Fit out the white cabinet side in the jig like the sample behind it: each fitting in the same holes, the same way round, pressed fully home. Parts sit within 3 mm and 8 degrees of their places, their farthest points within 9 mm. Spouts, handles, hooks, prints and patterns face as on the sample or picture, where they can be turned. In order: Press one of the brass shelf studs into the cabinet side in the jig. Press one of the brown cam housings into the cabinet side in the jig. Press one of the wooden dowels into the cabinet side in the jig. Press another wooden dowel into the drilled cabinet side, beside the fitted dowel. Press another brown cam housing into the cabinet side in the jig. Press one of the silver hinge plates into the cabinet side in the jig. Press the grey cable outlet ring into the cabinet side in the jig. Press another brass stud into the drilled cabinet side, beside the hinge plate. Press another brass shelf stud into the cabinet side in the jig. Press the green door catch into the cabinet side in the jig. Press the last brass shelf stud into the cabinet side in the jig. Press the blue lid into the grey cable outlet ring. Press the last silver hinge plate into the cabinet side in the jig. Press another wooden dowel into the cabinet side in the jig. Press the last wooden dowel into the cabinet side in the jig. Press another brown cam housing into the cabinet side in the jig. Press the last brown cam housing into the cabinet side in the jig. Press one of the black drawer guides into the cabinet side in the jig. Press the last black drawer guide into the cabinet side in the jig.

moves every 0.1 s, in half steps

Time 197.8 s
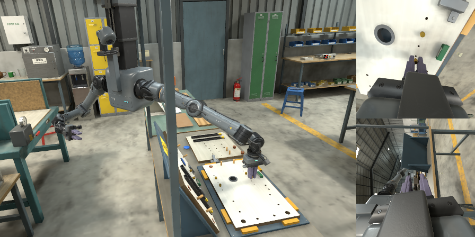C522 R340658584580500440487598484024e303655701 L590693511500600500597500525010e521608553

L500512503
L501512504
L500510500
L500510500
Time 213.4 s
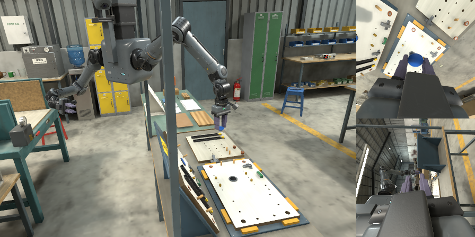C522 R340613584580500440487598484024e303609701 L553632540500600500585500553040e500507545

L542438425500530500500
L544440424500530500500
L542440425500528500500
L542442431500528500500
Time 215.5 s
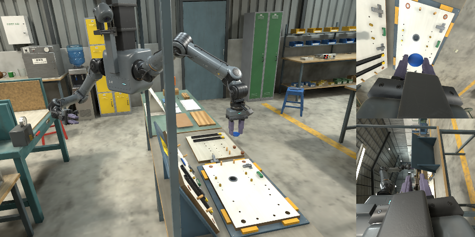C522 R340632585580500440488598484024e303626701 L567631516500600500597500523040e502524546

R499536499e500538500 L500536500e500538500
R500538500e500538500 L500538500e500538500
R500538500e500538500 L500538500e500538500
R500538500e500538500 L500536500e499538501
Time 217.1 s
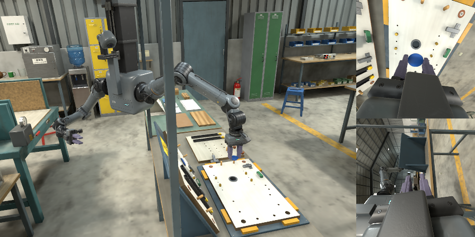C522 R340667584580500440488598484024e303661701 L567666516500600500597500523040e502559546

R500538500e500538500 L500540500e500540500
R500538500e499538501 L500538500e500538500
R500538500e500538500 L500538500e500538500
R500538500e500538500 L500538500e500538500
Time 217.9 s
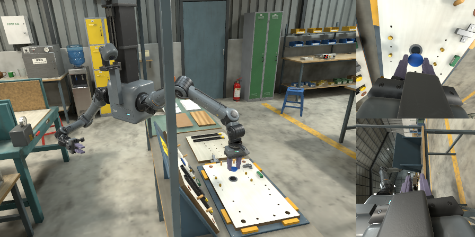C522 R340683584580500440487598484024e303678701 L567682516500600500597500523040e502576546

R500538500e500540500 L500538500e500540500
R500538500e500540500 L500538500e500540500
R500534500e499540501 L500534500e499536501
R500528500e499538501 L500528500e497532503
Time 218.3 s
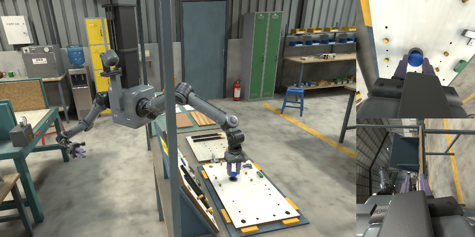C522 R340692585580500440487598484024e303687701 L567691516500600500597500523040e502584546

R500520500e500528500 L500520500e499524501
R500512500e500514500 L500512500e500514500
Le500504500
hold
hold
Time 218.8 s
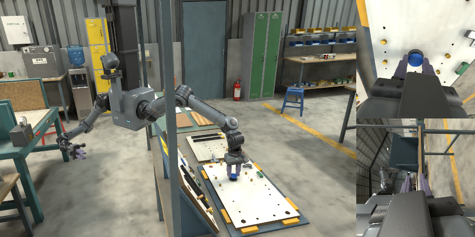C522 R340694584580500440487598484024e303691701 L567693517500600500597500523040e502588546

hold
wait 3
L500506500
L500510500503500500500
L500512500
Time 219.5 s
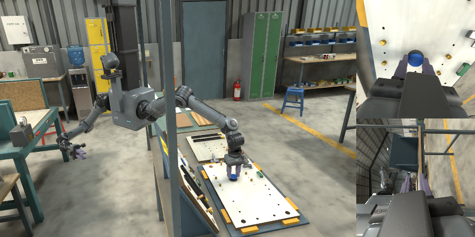C522 R340694585580500440487598484024e303691701 L567694516500600501597500523040e502589546

L500510500
L501510501
L501510501
L500512500
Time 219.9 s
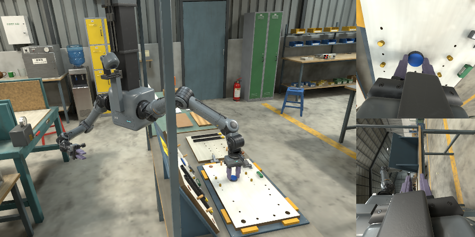C522 R340694584580500440487598484024e303691701 L567696517500600501597500523040e503590546

L499514501
L499510501
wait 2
L499506501500500500510
L499506501500500500508
hold
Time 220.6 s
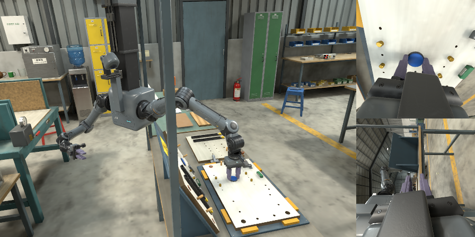C522 R340694584580500440488598484024e303691701 L567697516500600501597500523040e503590545

hold
hold
hold
L500494500
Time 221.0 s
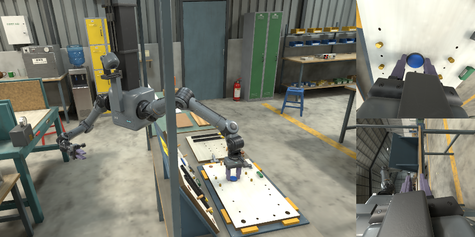C522 R340694585580500440487598484024e303691701 L567698517500600501597500523048e503591545

L501486499
L503486497499500499490
L501492499499500499467
hold
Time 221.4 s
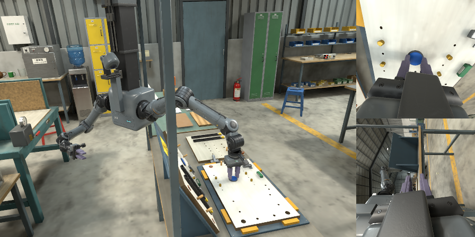C522 R340694584580500440487598484024e303691701 L567696516500600500597499523024e502589546

hold
hold
hold
L500506500
L499514501
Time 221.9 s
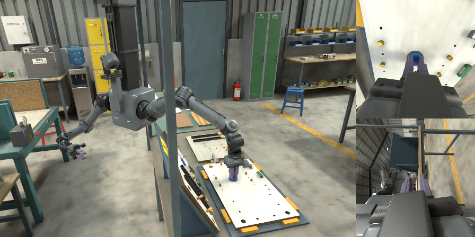C522 R340694584580500440487598484024e303691701 L567697517500600500597500523015e502590546

L496520504501500501500
R500500500 L493526507501498504500
L490536510
L490544512
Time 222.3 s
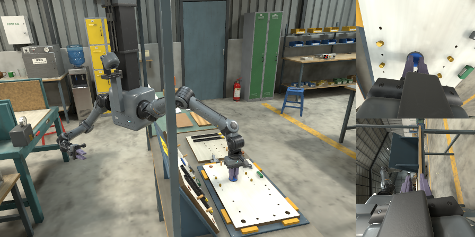C522 R341694584580500440488598484024e303691701 L567697516500600500597500523015e503590546

L488548514
L488548514503498503500
L494506505500500500500
hold
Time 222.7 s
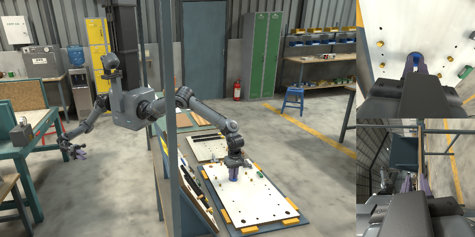C522 R340694584580500440488598484024e303691701 L567697517500600500597500523015e503590546

hold
L497506503501500501500
hold
L497498503
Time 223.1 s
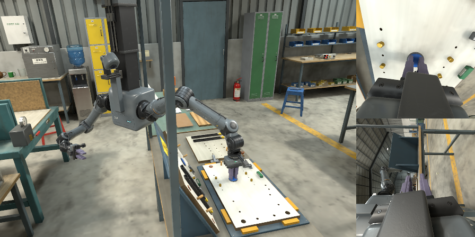C522 R340694584580500440488598484024e303691701 L566697517500600500597500523015e503590546

L497480503
L495462513501500501517
L492456535503500503500
L487468562503502503500
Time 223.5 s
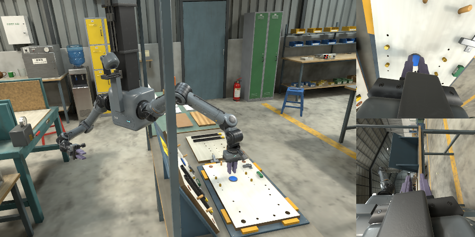C522 R340694584580500440488598484024e303691701 L565690523498600502597501523025e500585547

L477492584504504504500
L473508597
L473512600503502503500
L471510598e485492492
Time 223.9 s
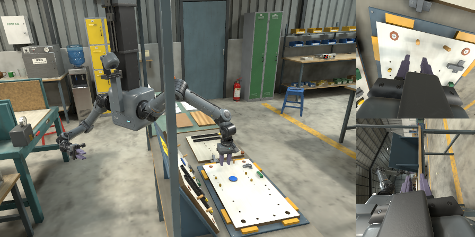C522 R340694584580500440487598484024e303691701 L559691544496600503598503521032e496580548

L470510597500502500500e485496490
L469508595
L467508594499502499500
L470506583497502497500
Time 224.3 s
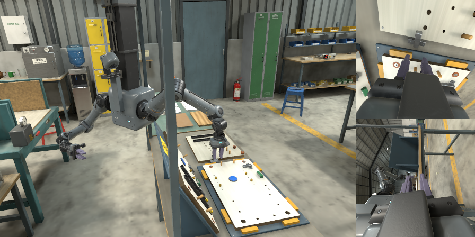C522 R340694584580500440487598484024e303690701 L553692562497600502598502519032e493579547

L478504562499500496500
L487500536500500497500
L494500514
hold
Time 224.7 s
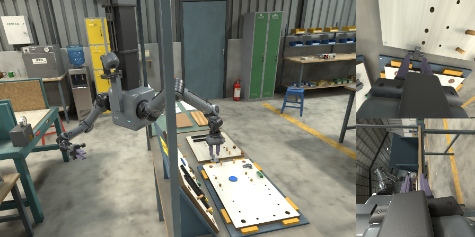C522 R340694584580500440487598484024e303690701 L549693571500600501598500519032e493578547

hold
hold
hold
L501516499497500500500
L503532497
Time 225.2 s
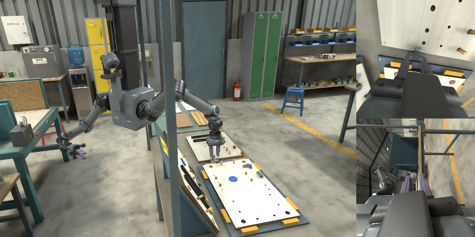C522 R340694584580500440487598484024e303690701 L550695571499600500598501519032e494579547

L503538497
L501534499
L500520500
hold
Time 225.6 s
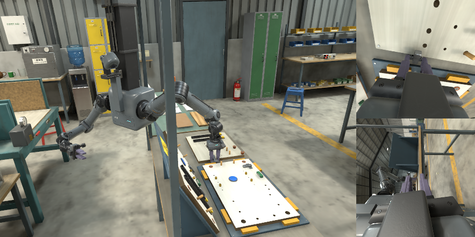C522 R340694584580500440487598484024e303690701 L550701571499600500598501519032e497582547

hold
L500500500500502500468
hold
hold
hold
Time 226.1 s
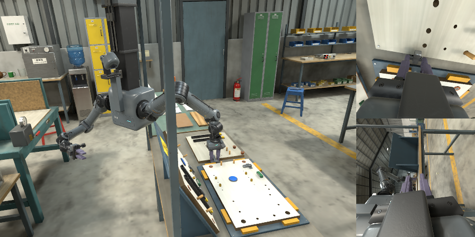C522 R340694584580500440487598484024e303690701 L550701571499600500598501518029e497582547

hold
hold
hold
hold
L504480499
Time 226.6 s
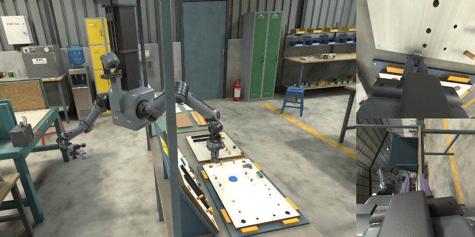C522 R340694584580500440487598484024e303690701 L550701571499600500598501518015e497582547

L511460495501498499500
L533448486500488494500
L557444476500476492500
L573450470499470490500
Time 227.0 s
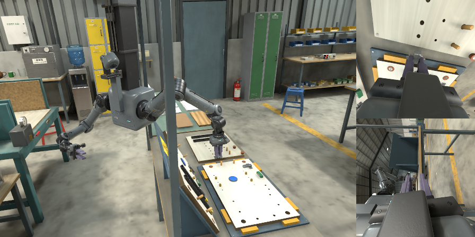C522 R340694584580500440487598484024e303690701 L557691568503600501596497527015e495578549

L580456466499468487500
L579462462499468487500e511502509
L574468459499466487500
L566474457498466486500
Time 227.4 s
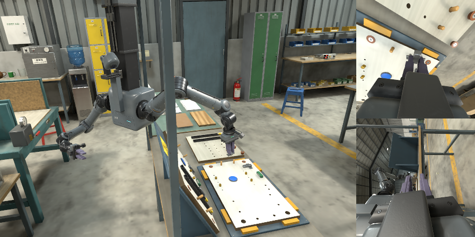C522 R340694584580500440488598484024e303691701 L574682559511599502586489551015e498577551

L562476455496468487500
L558482454496468487500
L554486452495468486500
L548490449495468486500
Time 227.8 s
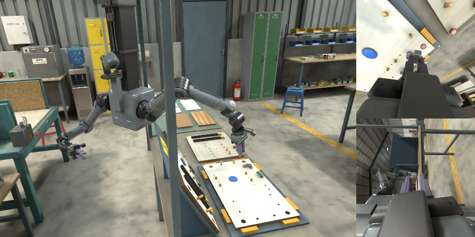C522 R340694585580500440487598484024e303691701 L587678549521598503569483571015e501579553

L544492448493468487500
L541498445492468486500
L539502445492468486500
L532504443492468486500
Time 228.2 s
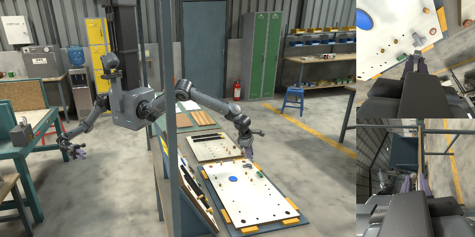C522 R340694585580500440487598484024e303691701 L596677537529595504547481586015e504582553

L527508441491468487500
L526510440489470485500
L522514438489470485500
L518518437489470485500
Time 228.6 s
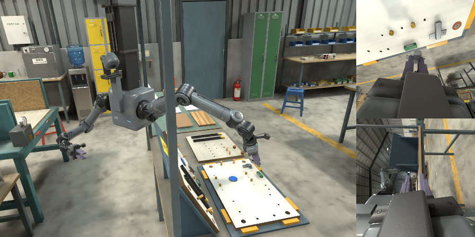C522 R340694584580500440487598484024e303691701 L602679526537593505526484595015e506588550

L515524434489470485500
L511526432489470485500
L507526431488470487500
L504530431488470487500
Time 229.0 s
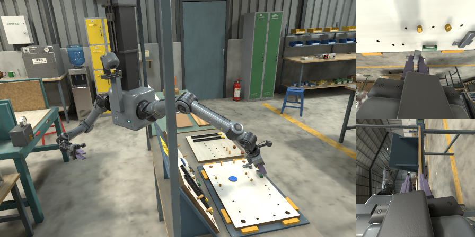C522 R340694584580500440487598484024e303691701 L604685509546589508499492600015e507598545

L504532434488472487500
L502528452490480490500
L501522469493488493500
L499512484496494496500
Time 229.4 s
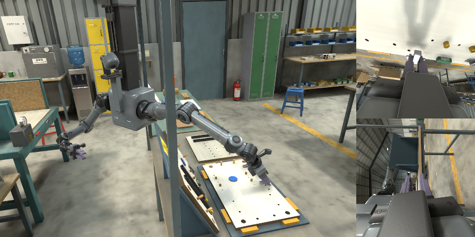C522 R340694584580500440487598484024e303691701 L605691498551586509482500598015e508610541

hold
hold
hold
hold
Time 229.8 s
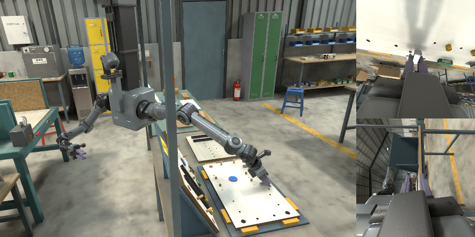C522 R340694584580500440487598484024e303691701 L605692497552585509481501598015e508610540

L501502499501500499500
L503504497
L503506497
L501508499
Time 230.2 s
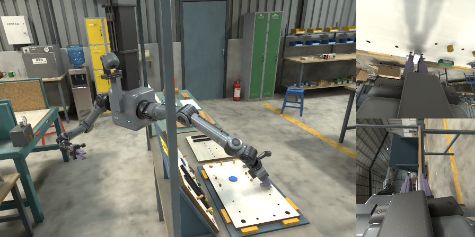C522 R340694584580500440487598484024e303691701 L605693497552585510481500598015e508612540

L501508501
L500510500
L499514501
L500516503
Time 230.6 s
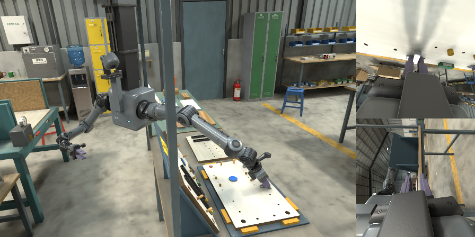C522 R340694584580500440487598484024e303691701 L605695497552585510481500598015e509613540

L501512501
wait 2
L499504501500500500510
L499504501500500500509
hold
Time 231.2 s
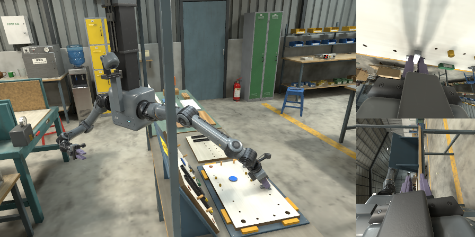C522 R340694584580500440488598484024e303691701 L605696497552585510481500598015e509614540

hold
L500498500
L503486497
L506476497
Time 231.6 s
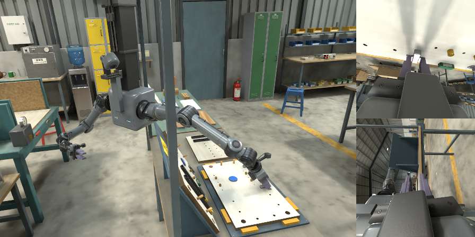C522 R340694584580500440487598484024e303691701 L605695497552585510481500598024e509614540

L514480500
L521490505
L517498506
hold
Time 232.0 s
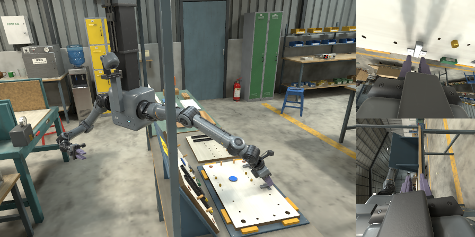C522 R340694585580500440488598484024e303691701 L609692498552585510481500598024e511615541

hold
L499500499500500500476
hold
hold
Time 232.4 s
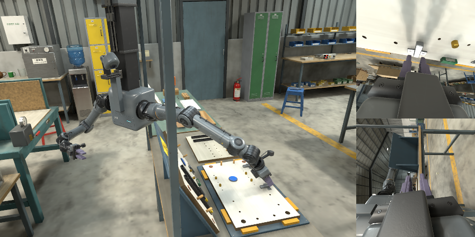C522 R340694584580500440487598484024e303691701 L609692498552585510481500598023e511615541

hold
hold
hold
hold
L500508503
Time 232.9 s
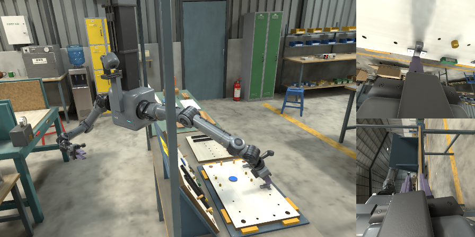C522 R340694584580500440487598484024e303691701 L609693498552585510481500598000e511615541

L498516504501500501500
L498522507
L497532511501500504500
L494548517501498507500
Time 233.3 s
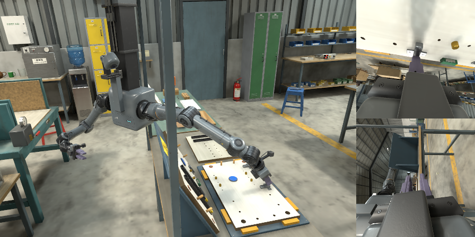C522 R340694584580500440488598484024e303691701 L609693498552585510481500598000e511616541

L492560521501498507500
L494562522
L492562524501500507500
L493508507500500500510
